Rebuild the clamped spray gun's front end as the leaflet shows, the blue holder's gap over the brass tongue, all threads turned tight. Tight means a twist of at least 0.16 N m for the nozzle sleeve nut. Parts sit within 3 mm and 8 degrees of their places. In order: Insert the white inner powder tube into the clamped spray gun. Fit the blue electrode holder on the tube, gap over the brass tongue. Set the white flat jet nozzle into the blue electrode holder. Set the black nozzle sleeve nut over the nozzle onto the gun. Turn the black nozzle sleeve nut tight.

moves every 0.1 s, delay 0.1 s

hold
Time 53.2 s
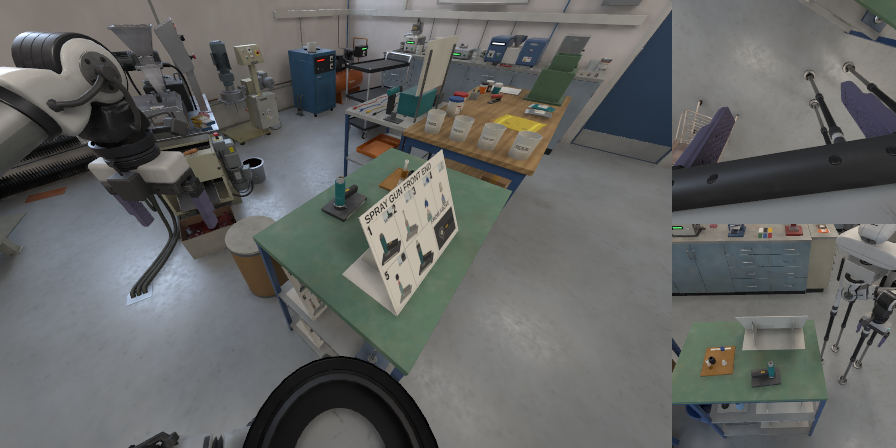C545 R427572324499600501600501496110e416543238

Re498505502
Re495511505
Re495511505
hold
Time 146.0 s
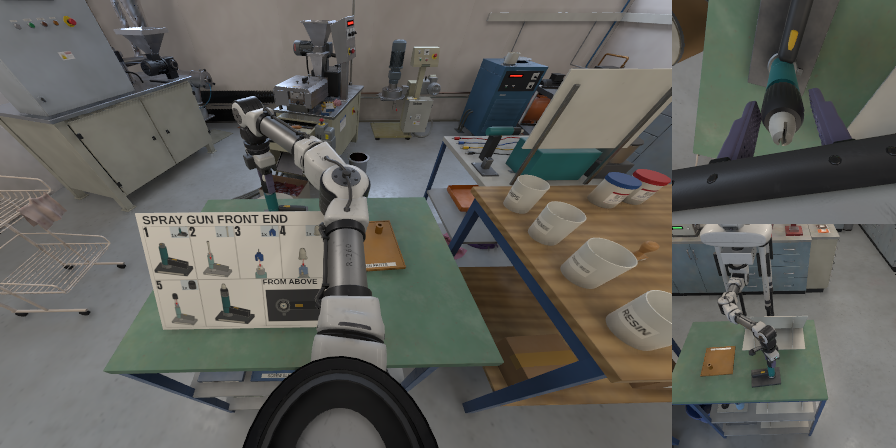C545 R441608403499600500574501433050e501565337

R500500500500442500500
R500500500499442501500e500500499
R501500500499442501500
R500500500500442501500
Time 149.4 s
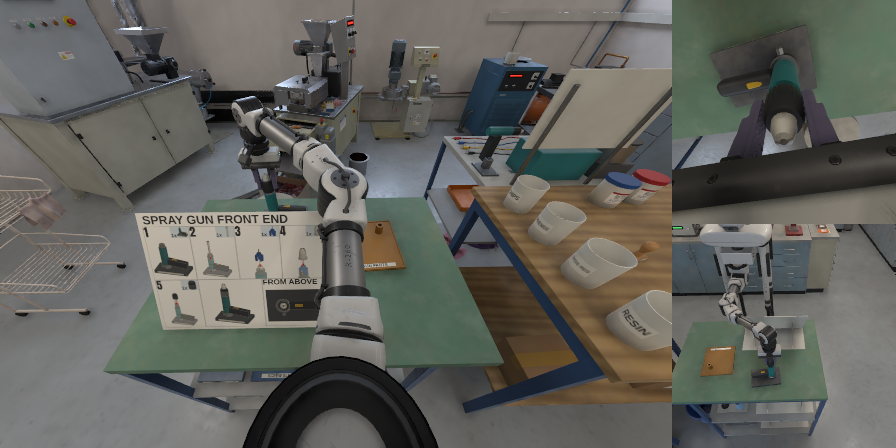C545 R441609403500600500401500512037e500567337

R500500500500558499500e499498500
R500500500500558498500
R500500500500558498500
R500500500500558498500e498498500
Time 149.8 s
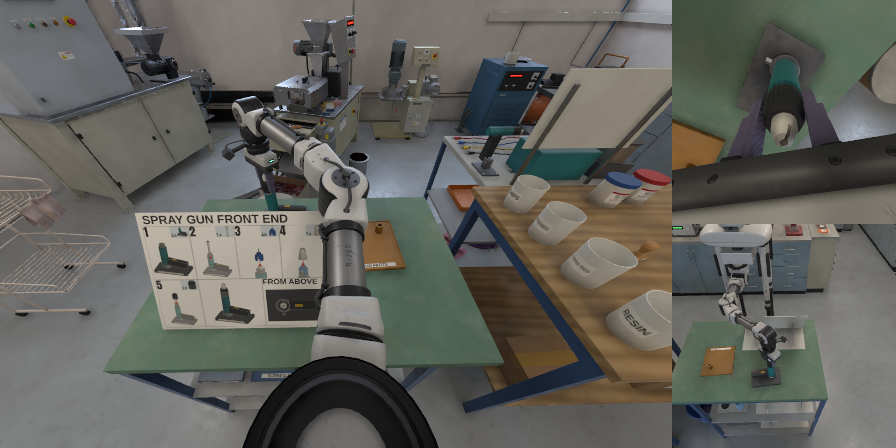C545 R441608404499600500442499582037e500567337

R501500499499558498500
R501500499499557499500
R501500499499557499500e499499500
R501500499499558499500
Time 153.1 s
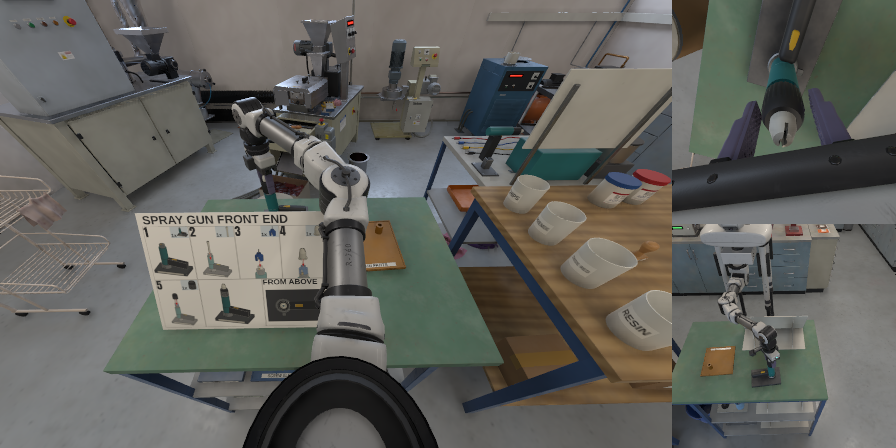C545 R441609403500600500575500434049e500566337

R500500500500446501500e500499500
R501500500500447500500
R500500500500447500500
R500500500500446501500e499501501
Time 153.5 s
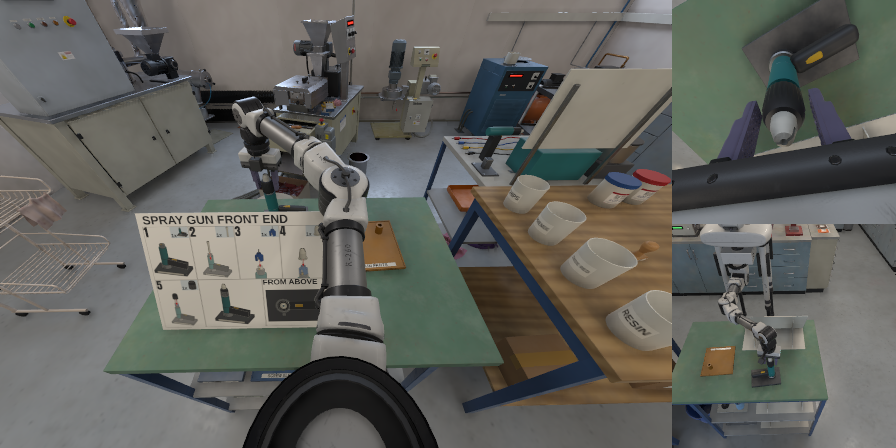C545 R441609403500600500600500506049e500566337

R500500500500446501500
R500500500500446501500e500499500
R500501500500447501500
R500500500500447500500
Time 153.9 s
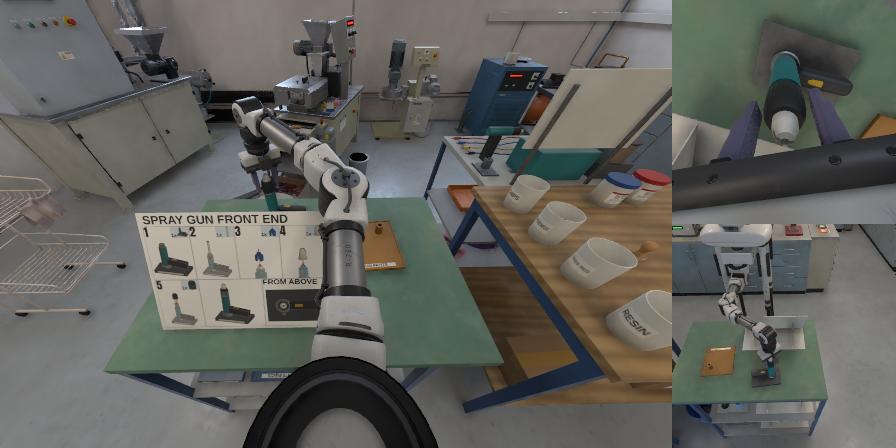C545 R441609403499600500567500575049e500566337

R500500500500446500500e500499499
R500500500500446501500
R500500500500447501500
R500500500499447501500
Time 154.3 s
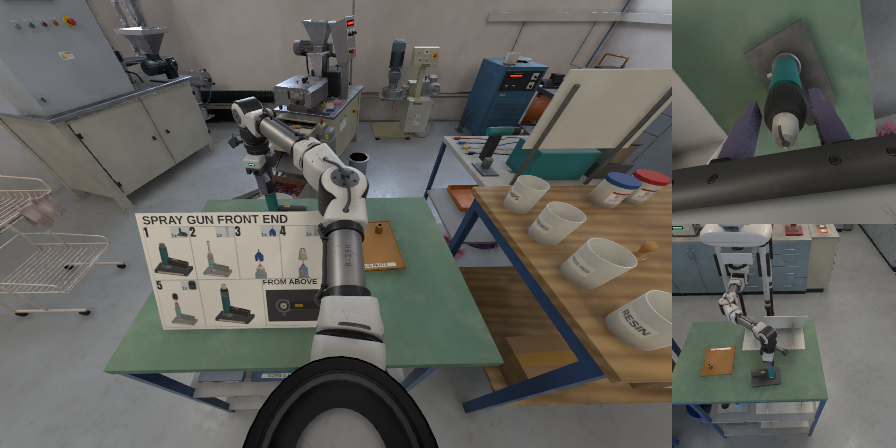C545 R441609403500600500495500600049e500567337

R500500500500446500500e499498500
R500500500500446501500
R500499500500446501500
R500500500500447501500e501501500
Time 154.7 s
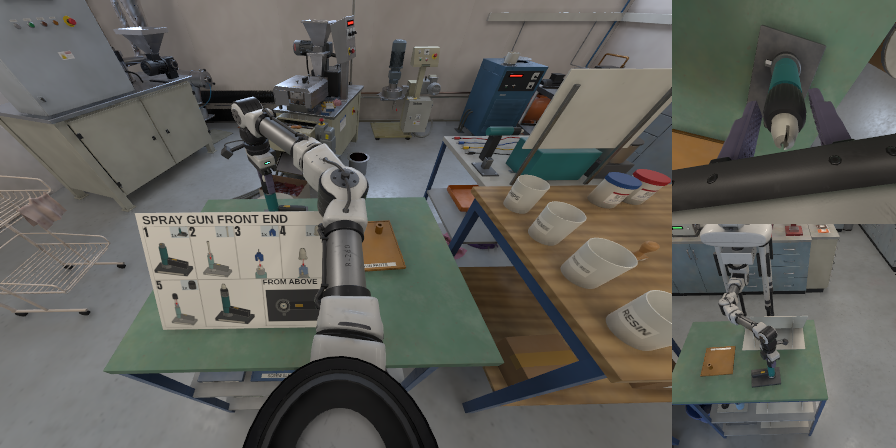C545 R441609403500600500426500568049e500567337

R500500501500447501500
R500500501500446501500e499497500
R500500500500446501500
R500500500500450501500
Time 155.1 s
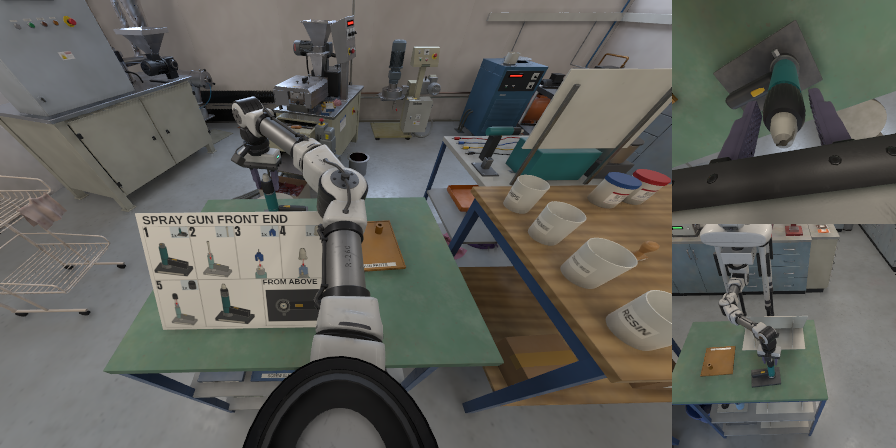C545 R441609404500600500400500496049e500566337

R500500500500468500500
R500500500
hold
R500500500500500500460
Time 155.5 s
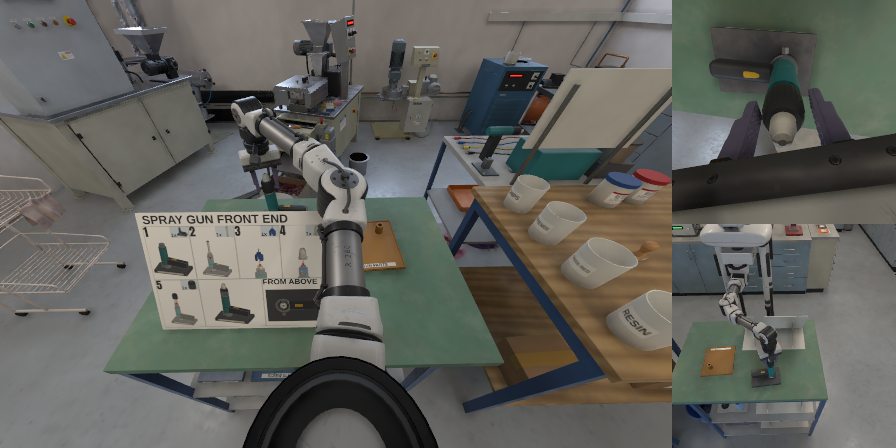C545 R441609403500600500409500459049e500567337

R500500500500500500460
R500500500500500500460
R500500500500500500460
hold
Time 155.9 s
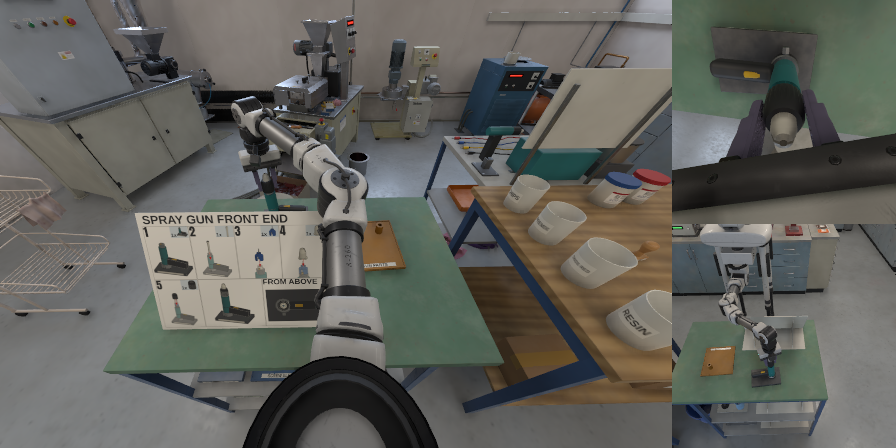C545 R441609403500600500409501459037e500567337

hold
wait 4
R500500500500523500500
R500500500500547500500e501498500
R500500500500557499500
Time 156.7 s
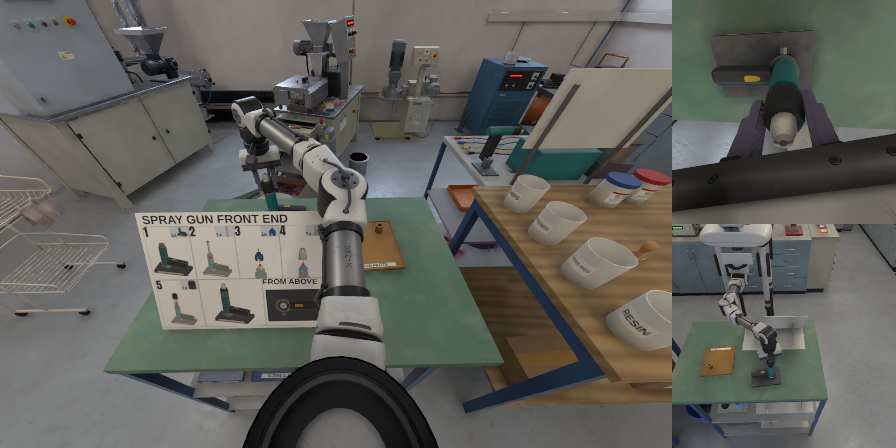C545 R441609403500600500400500490037e500567337

R500500500500557499500
R500500500500558499500e498498501
R500500500500558498500
R500500500500558498500
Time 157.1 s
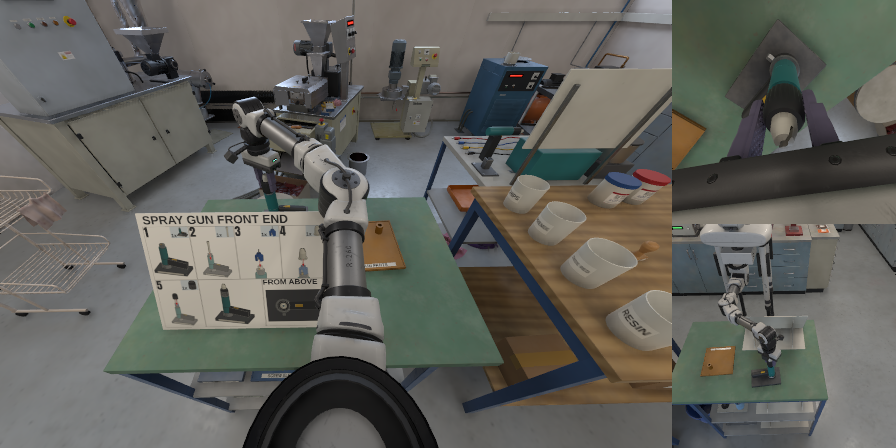C545 R441609404499600500426499567037e500567337

R500500500499558498500e498499499
R500500499499558498500
R501500499499558498500
R501500499499558498500e497497500
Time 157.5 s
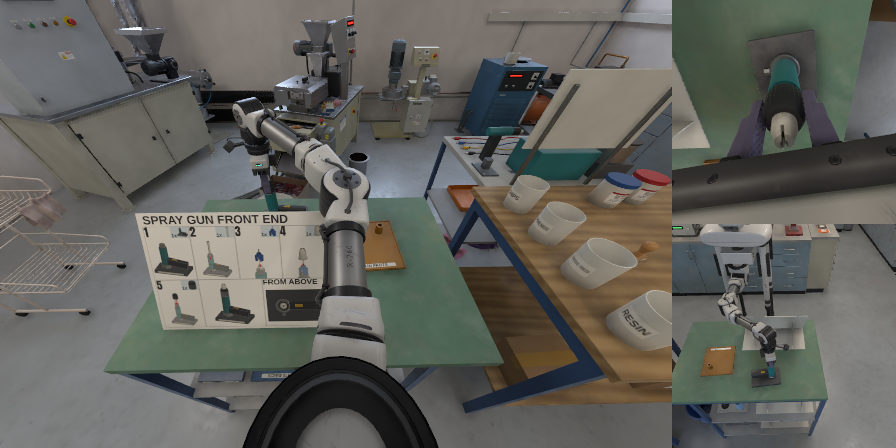C545 R441609404499600501501499600037e501567337

R501500499498558498500
R500500499498558498500
R500500499498557499500e496497500
R500500498499557499500
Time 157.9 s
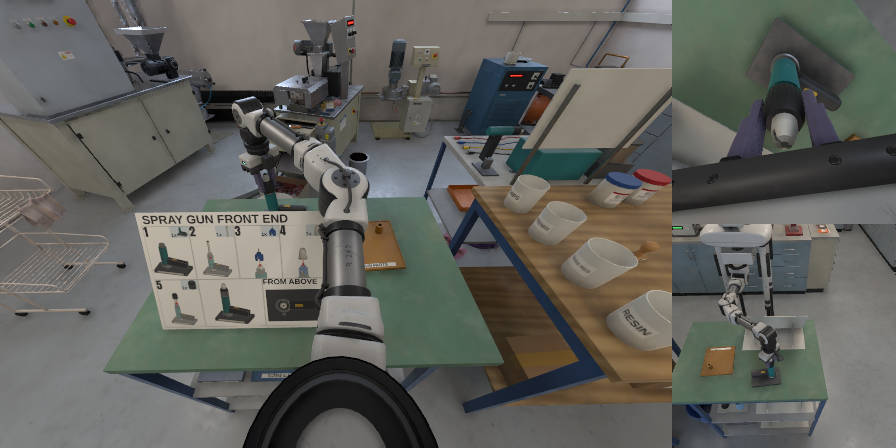C545 R441609404500600501575500566037e500566337

R500500498499558499500
R500500498499558499500
R500500498499558499500e500499499
R500500498499558499500
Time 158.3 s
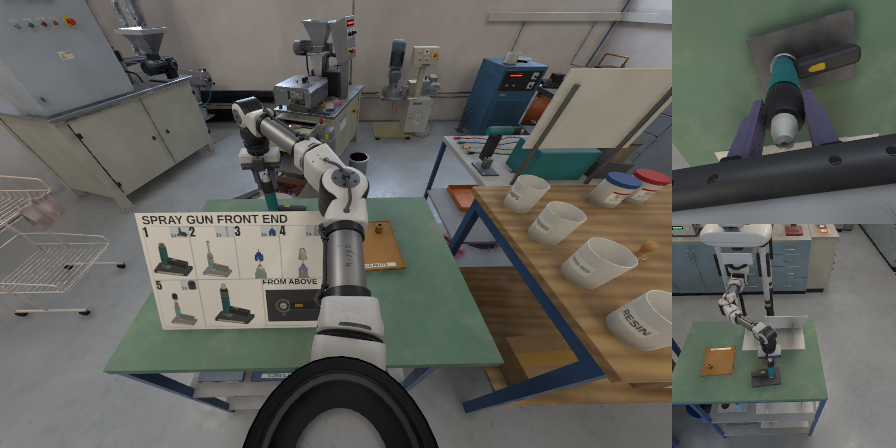C545 R441609404500600501600500499037e500566337

R500500498499558499500
R500500498499557499500e499498500
R499500498499557499500
R499500498499558499500
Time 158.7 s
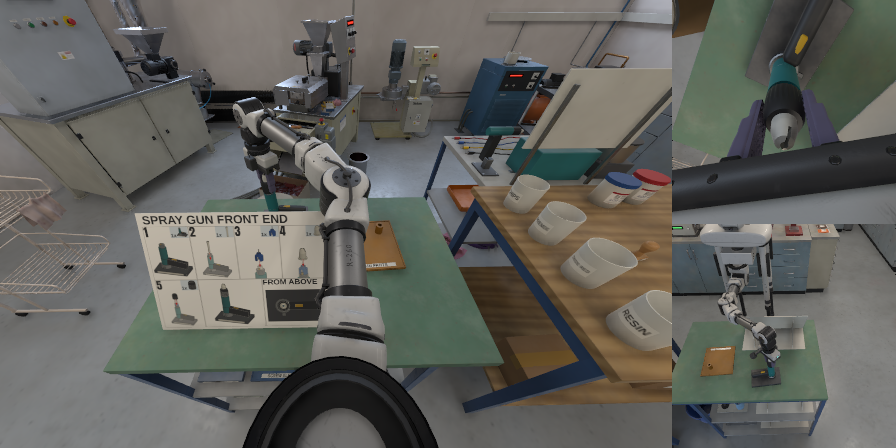C545 R441609404499600501558501419037e501566337

R499500499499558498500e496497499
R499500499499558498500
R499500499499554499513
R499500499499534499500
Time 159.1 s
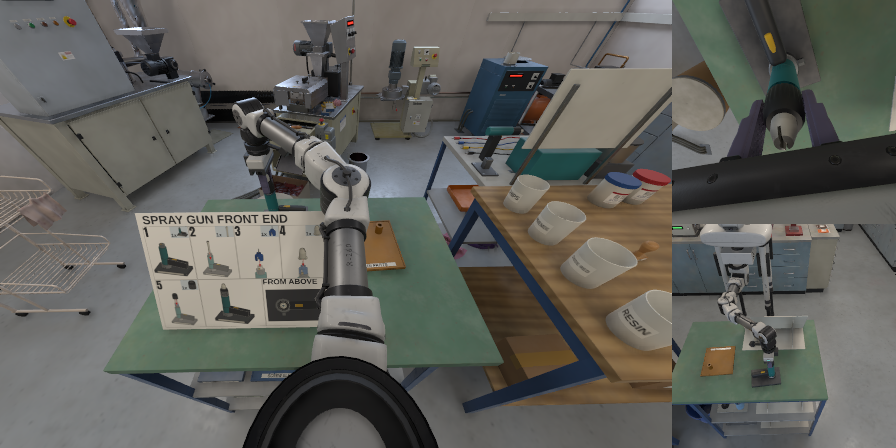C545 R441609404500600501489501401037e501565337

R499500499499513499500
hold
hold
hold
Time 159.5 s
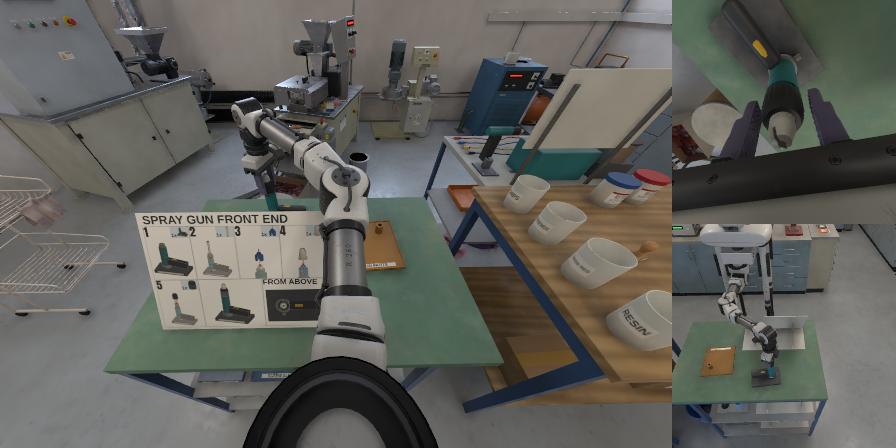C545 R441609403500600501469501405050e501566337

hold
hold
R500500500500477501500e500498501
R500500500500454501500
R500499500500444501500
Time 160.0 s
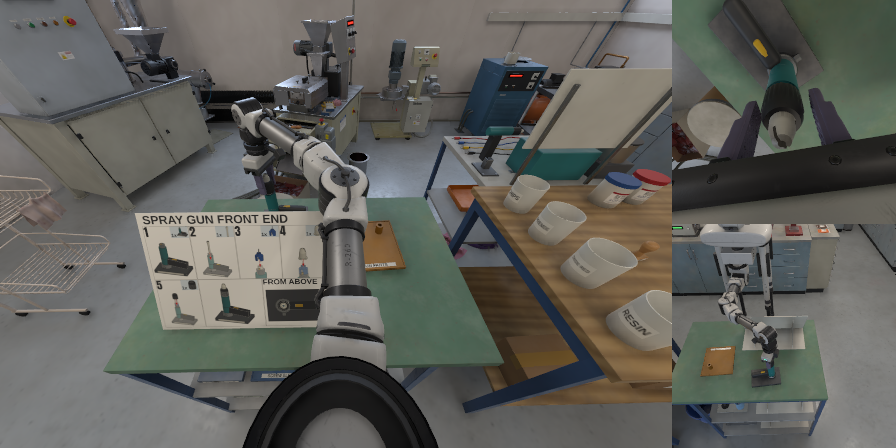C545 R441609403500600500490500400050e501565337

R500500500499444501500e500500499
R500500500499444501500
R500500500500444501500
R500500500500443501500e500501500
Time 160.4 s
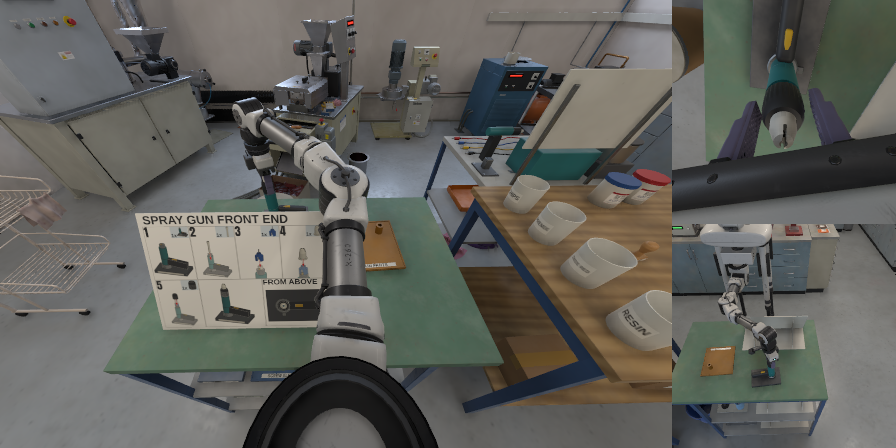C545 R441609403499600500566500425050e501566337

R500500500500443500500
R500500500500443500500
R500500500500444501500e500500500
R501500500500444501500
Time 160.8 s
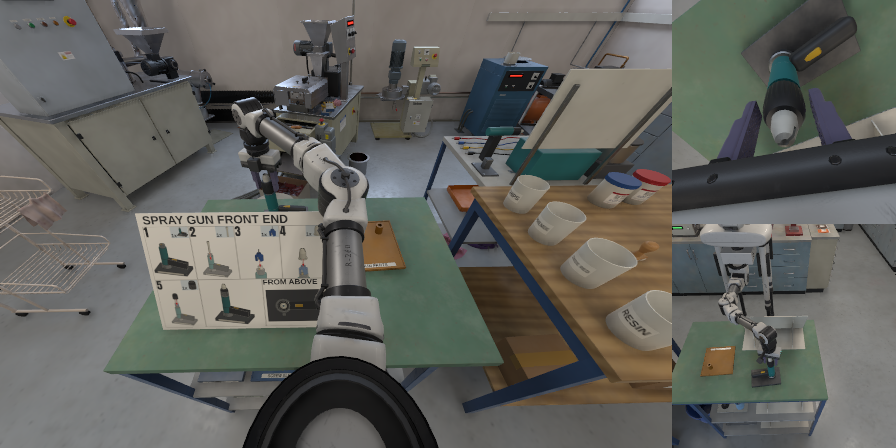C545 R441609403500600500600500497050e500566337

R501500500500444501500
R500500500500443501500e499498501
R499500500500443501500
R500499500500443500500
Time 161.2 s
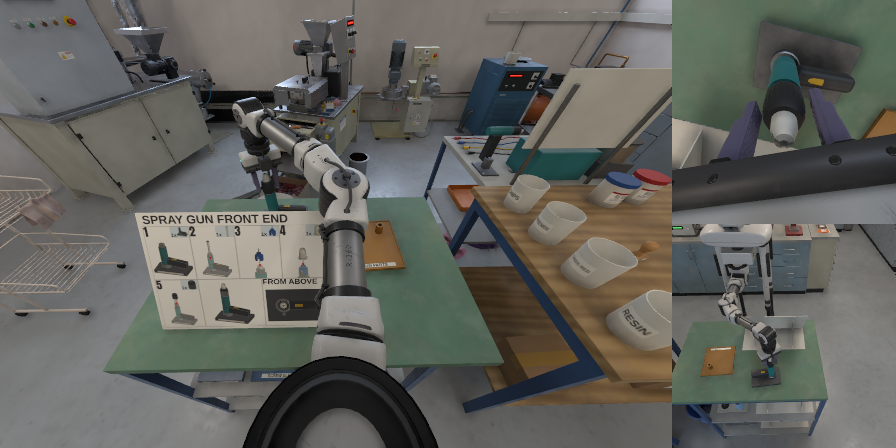C545 R441609403499600500570500571050e501566337

R500501500500444500500
R500501500499444501500e498498500
R500500500499444501500
R500499500500443501500
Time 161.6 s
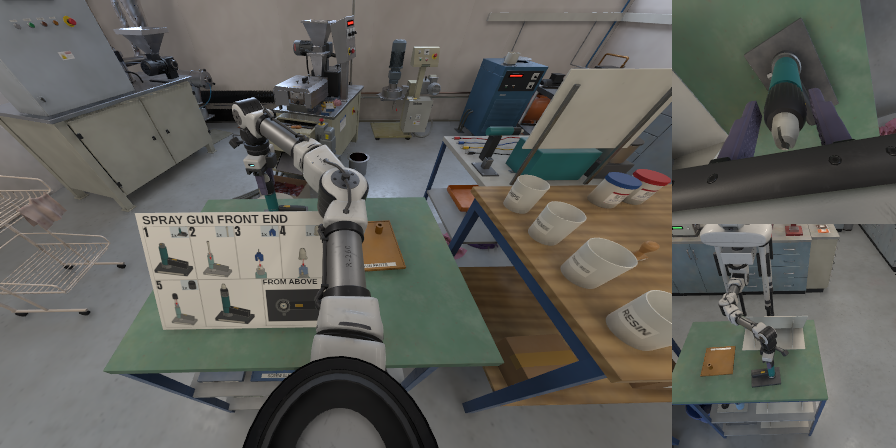C545 R441609403500600499496501600050e500566337

R500500500500447501500
R500500500500466500500
hold
R500500500
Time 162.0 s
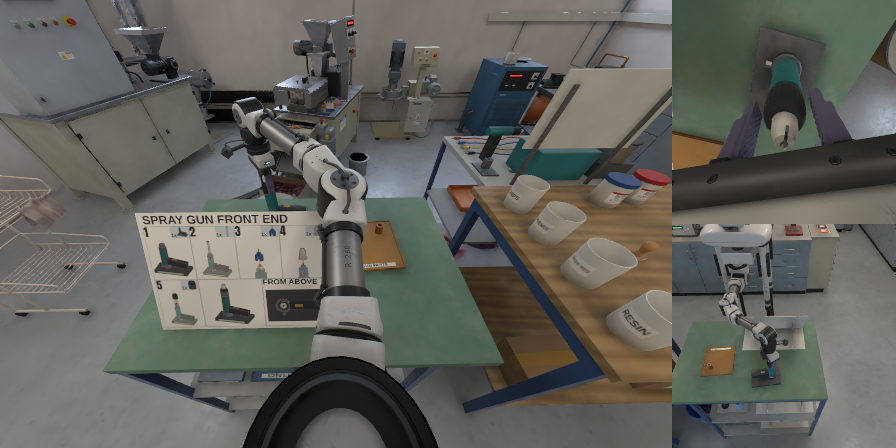C545 R441609403500600499440501580050e499567337

R500500500500500500460
R500500500500500501460
R500500500500500501460
hold
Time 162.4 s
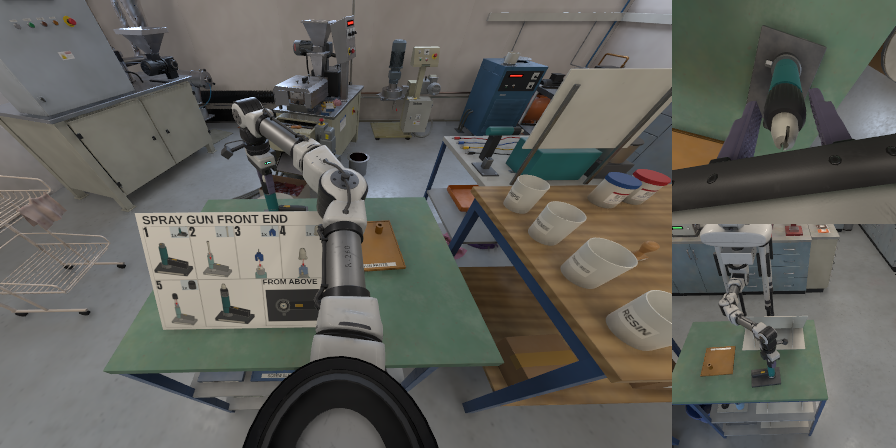C545 R441609403500600500439500580050e500567337

hold
hold
hold
R501500500500500499462
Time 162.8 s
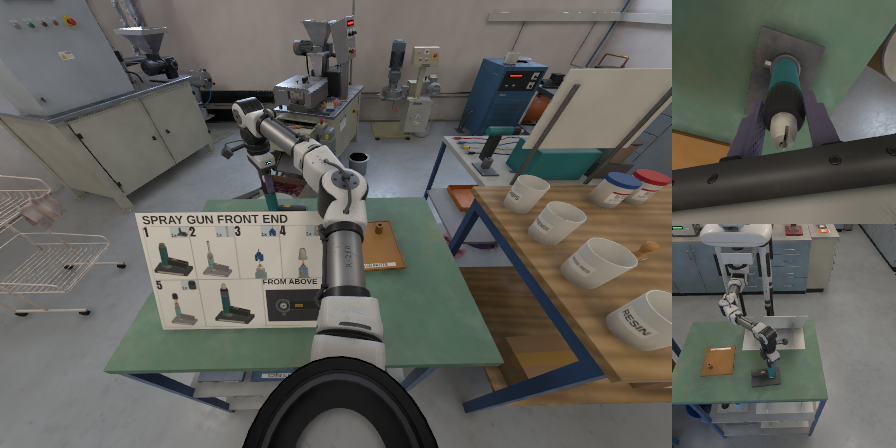C545 R441609403500600500439500580037e500567337

hold
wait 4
R500500500500522499500e501496498
R500500500500544499500
R501500499500553499500
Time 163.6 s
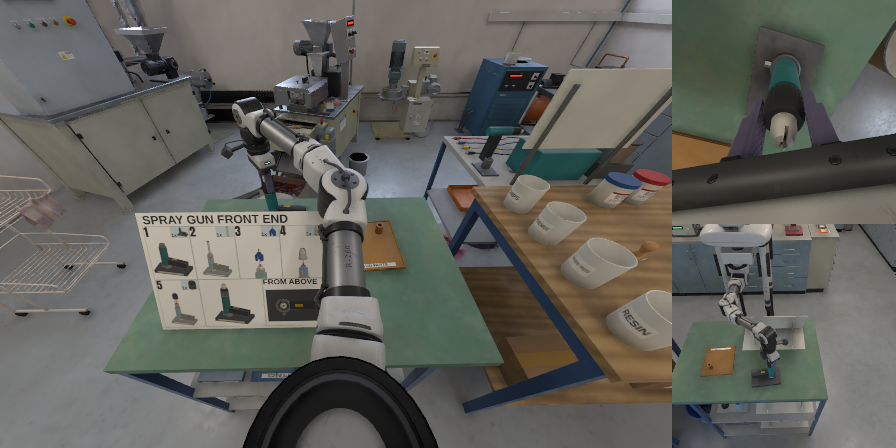C545 R441609404499600500457500590037e500567337

R501500499500554498500e501498499
R501500499499554498500
R501500499499554498500
R501500499499554498500e499499499
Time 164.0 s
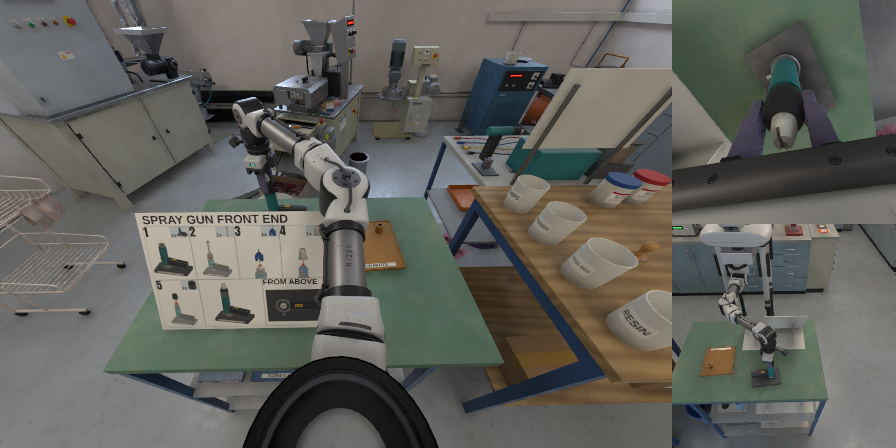C545 R441609404499600501533500594037e501567337

R501500499499554498500
R501500498499554498500
R500500498499554498500e497499500
R500500498499554499500
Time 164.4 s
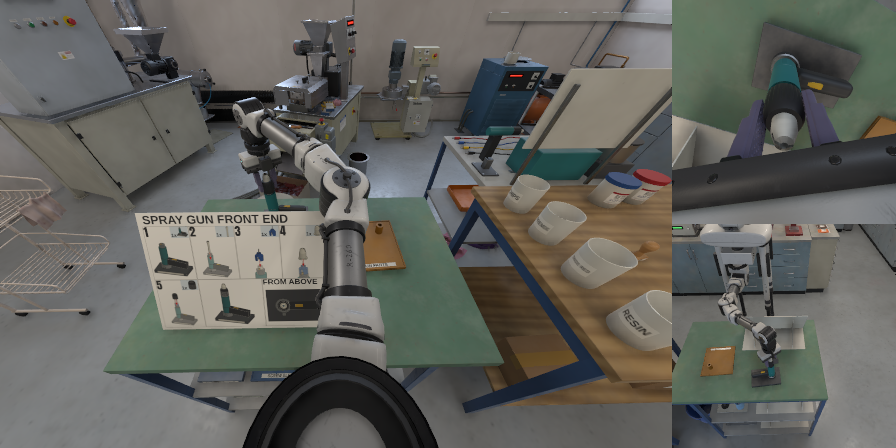C545 R441609404499600501590500543036e501567337

R500500498499554499500e497497501
R500500498499554499500
R500500498499553499500
R500500498499547499500e497498501
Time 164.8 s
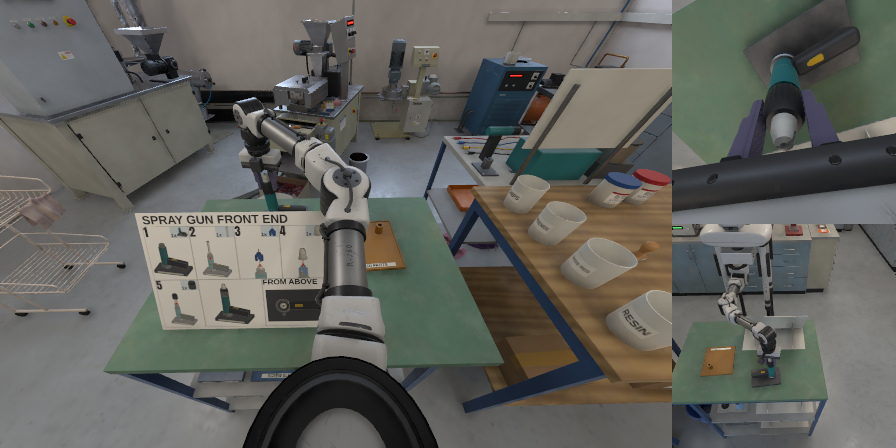C545 R441609404499600501594501467036e501566337

R499500498499539499500
R499500498498532499500
R499500498498528499500
R499500498499524499500
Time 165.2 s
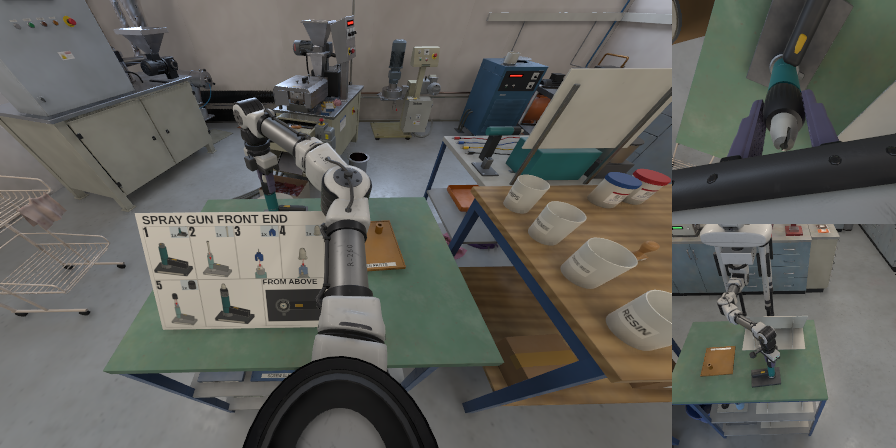C545 R441609404499600501564502423036e501566337

R499500498499520499500e497496500
R499500499498516499500
R499500499498512499500
R499500499499507499500
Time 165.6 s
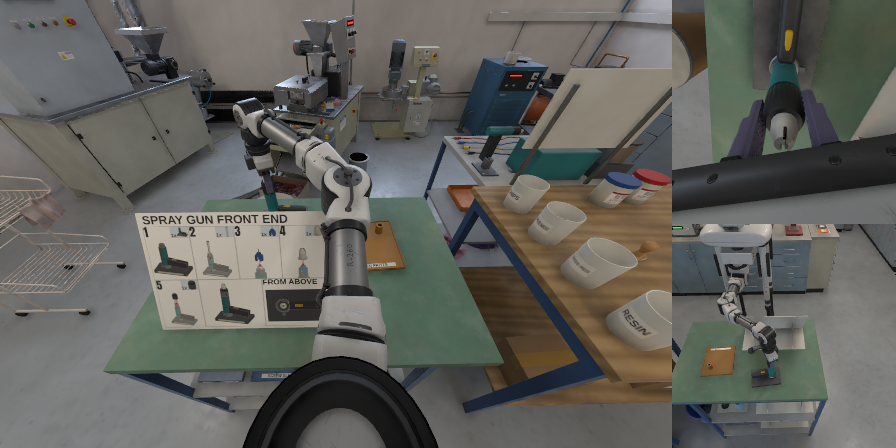C545 R441609404499600501541502409036e501565337

hold
hold
R499500499499500499523
hold
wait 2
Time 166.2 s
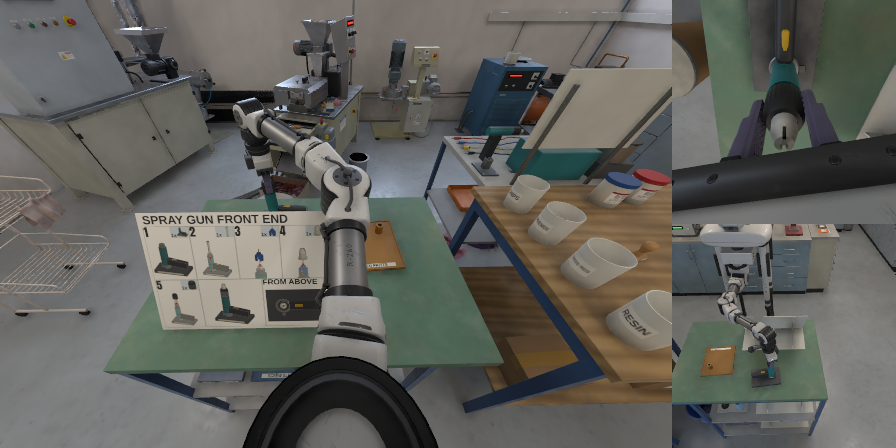C545 R441609404499600501538502407036e501565337

hold
hold
R500497500499500500516
R500486499
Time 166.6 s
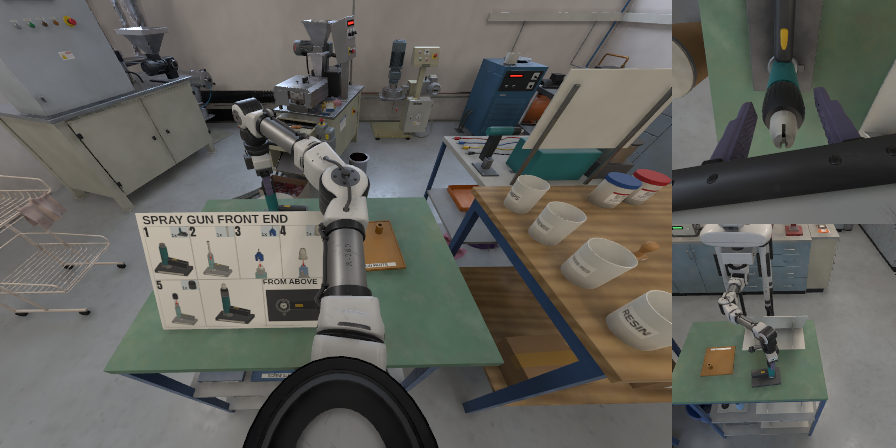C545 R441609403500600500538500407066e500565337

R500473499499500499500
R501460500
R500453499
R502451496e489473494
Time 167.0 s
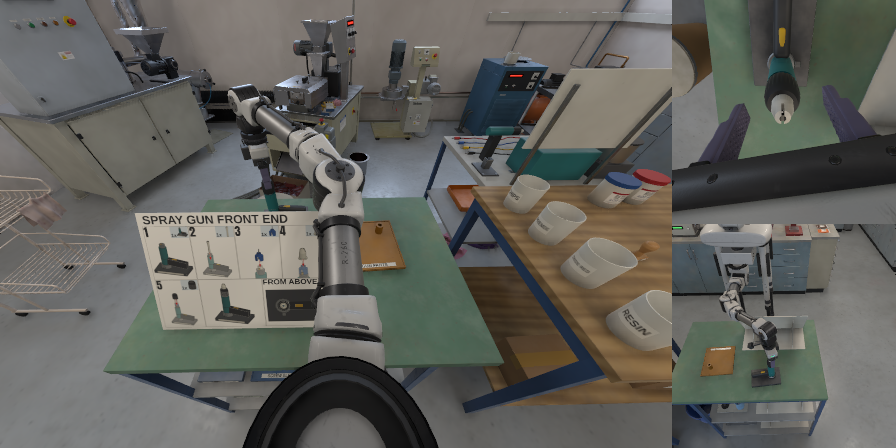C545 R441596403501600499537499407075e496558336

R502453492e493474493
R503457491e495477493
R503463490
R504473491
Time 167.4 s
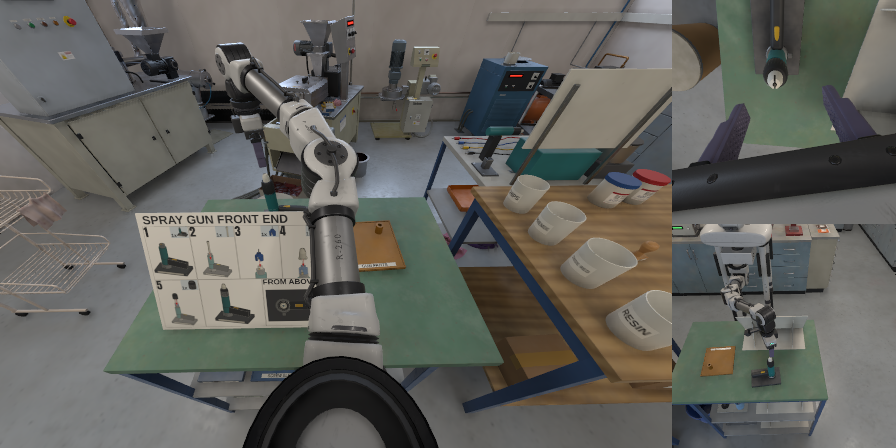C545 R442579401501600499537499407075e494550334

R503481492
R502490495
hold
hold
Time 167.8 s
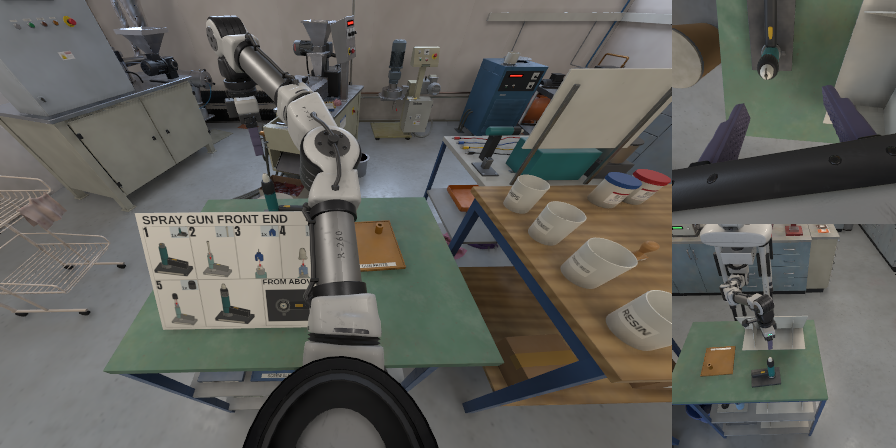C545 R443570397501600499538499407075e495546332

hold
hold
hold
hold
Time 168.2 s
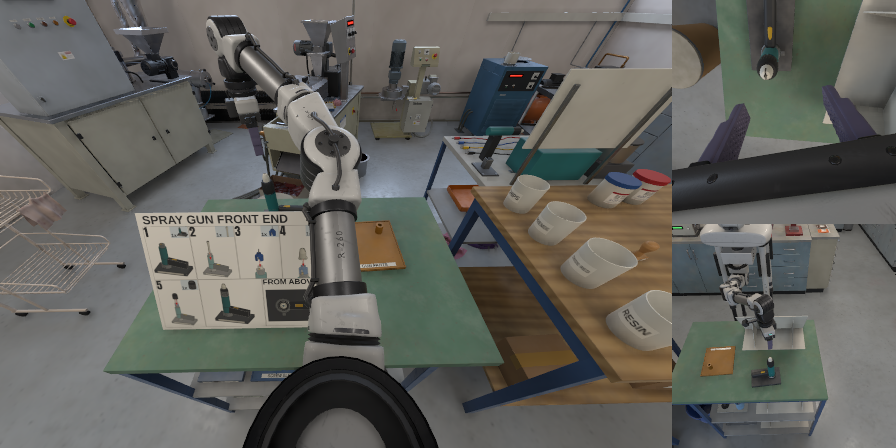C545 R443571397501600499538499407075e494546332

hold
hold
hold
hold
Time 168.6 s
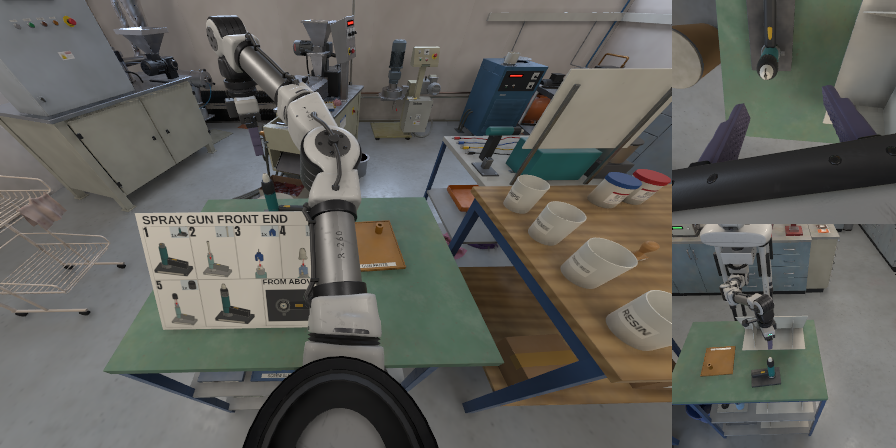C545 R443571397501600499537499407075e494546332

done
